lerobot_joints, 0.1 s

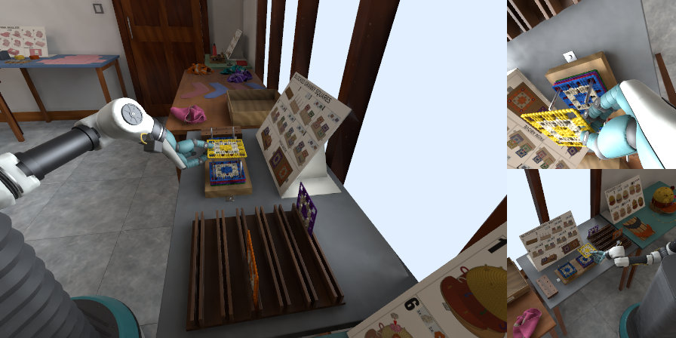R joints -3 8 96 -18 -53 -138, 481 -388 129, 85 -51 -10, -6 11 -99, 1, tips 14 38 124, 24 53 126, 6 55 125, -10 43 56, -22 42 51. Torso joints 444. Base. Camera -1 -700 445, 78 29 -56, 37 -93 3
{"j1.pos": -2.6, "j2.pos": 8.3, "j3.pos": 95.9, "j4.pos": -18.2, "j5.pos": -52.9, "j6.pos": -137.8, "grip.pos": 1, "thumb_x.pos": 14.5, "thumb_y.pos": 37.9, "thumb_z.pos": 124.0, "index_x.pos": 23.8, "index_y.pos": 53.5, "index_z.pos": 125.8, "middle_x.pos": 6.1, "middle_y.pos": 54.6, "middle_z.pos": 124.8, "ring_x.pos": -10.5, "ring_y.pos": 42.6, "ring_z.pos": 55.7, "little_x.pos": -22.0, "little_y.pos": 41.7, "little_z.pos": 50.7, "t1.pos": 444.2, "forward.pos": 0.0, "left.pos": 0.0, "turn_left.pos": 0.0}

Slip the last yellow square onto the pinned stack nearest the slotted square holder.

{"j1.pos": 1.1, "j2.pos": 5.9, "j3.pos": 89.4, "j4.pos": -20.6, "j5.pos": -50.1, "j6.pos": -137.4, "grip.pos": 0, "thumb_x.pos": 17.3, "thumb_y.pos": 52.7, "thumb_z.pos": 118.9, "index_x.pos": 21.8, "index_y.pos": 45.0, "index_z.pos": 123.1, "middle_x.pos": 5.6, "middle_y.pos": 47.7, "middle_z.pos": 122.0, "ring_x.pos": -10.7, "ring_y.pos": 42.8, "ring_z.pos": 55.5, "little_x.pos": -21.4, "little_y.pos": 41.2, "little_z.pos": 51.1, "t1.pos": 444.3, "forward.pos": 0.0, "left.pos": 0.0, "turn_left.pos": 0.0}
